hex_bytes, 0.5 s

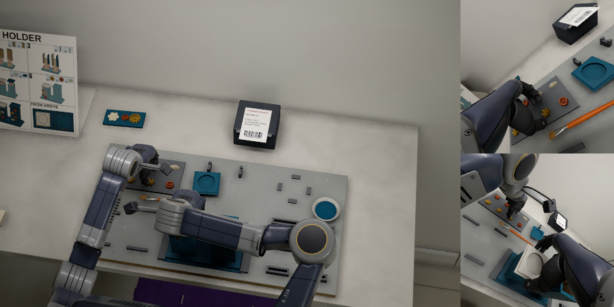R -141 1469 858, -1 100 -1, 18 1 98, 68, tips 15 5 125, 23 88 125, 6 88 125, -9 40 59, -21 37 56. L -245 1554 1051, 1 100 0, -18 0 -98, 35, tips 15 -22 124, 24 -71 125, 6 -72 125, -10 -41 66, -22 -39 60. Base. Camera 1621, -1 81 58, 100 2 0

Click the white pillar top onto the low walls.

8008008008008008002E28027967FF80286280080185A8018028008187F67FF815800800800800800800A42800800800800800800800800800800800800800800800800800800
